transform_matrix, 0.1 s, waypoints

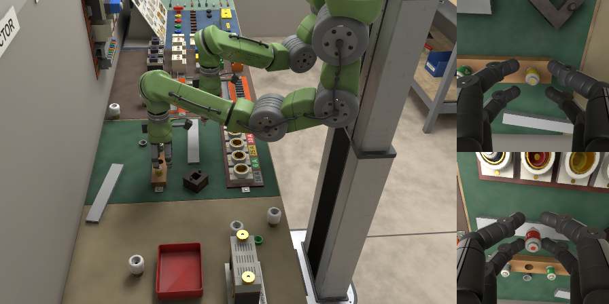R 346 -125 119, 1 0 -100, -13 99 0, 15, tips 18 -16 147, 18 16 146, -18 17 147, -18 -17 147. L 492 54 85, 0 0 -100, -1 100 0, 31, tips 19 24 146, 18 -23 147, -18 -24 147, -18 24 147. Base. Camera 392 1032 927, -7 -76 -64, -100 8 2
right matrix: -0.992 -0.128 0.008 0.346 -0.128 0.992 -0.003 -0.125 -0.008 -0.004 -1.000 0.119; gripper: 0.015; thumb: 0.018 -0.016 0.147; index: 0.018 0.016 0.146; middle: -0.018 0.017 0.147; ring: -0.018 -0.017 0.147
left matrix: -1.000 -0.005 -0.001 0.492 -0.005 1.000 -0.004 0.054 0.001 -0.004 -1.000 0.085; gripper: 0.031; thumb: 0.019 0.024 0.146; index: 0.018 -0.023 0.147; middle: -0.018 -0.024 0.147; ring: -0.018 0.024 0.147
base: 0.000 0.000 0.000

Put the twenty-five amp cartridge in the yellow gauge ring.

right matrix: -0.999 -0.039 -0.001 0.254 -0.039 0.999 -0.004 -0.126 0.001 -0.004 -1.000 0.109; gripper: 0.016; index: 0.018 0.016 0.147; middle: -0.018 0.014 0.146; ring: -0.018 -0.013 0.146
left matrix: -1.000 -0.015 0.002 0.492 -0.015 1.000 -0.001 0.054 -0.002 -0.001 -1.000 0.084; gripper: 0.032; thumb: 0.019 0.024 0.147; index: 0.018 -0.024 0.147
base: 0.001 0.000 0.000
